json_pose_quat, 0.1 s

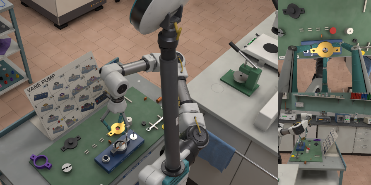R 406 -67 153, 1 0 -100, -54 -84 0, 60, tips 0 -33 199, 32 18 199, -33 20 199. Camera -281 596 1375, 45 -53 -72, -73 -68 5
{"arm": {"position": [0.406, -0.067, 0.153], "rotation": [0.001, -0.960, 0.281, -0.002], "gripper": 0.060, "thumb": [0.000, -0.033, 0.199], "index": [0.032, 0.018, 0.199], "middle": [-0.033, 0.020, 0.199]}}

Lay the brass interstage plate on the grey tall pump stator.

{"arm": {"position": [0.373, -0.048, 0.139], "rotation": [0.000, -0.963, 0.268, 0.002], "gripper": 0.045, "thumb": [0.000, -0.021, 0.196], "index": [0.017, 0.006, 0.195], "middle": [-0.020, 0.012, 0.196]}}
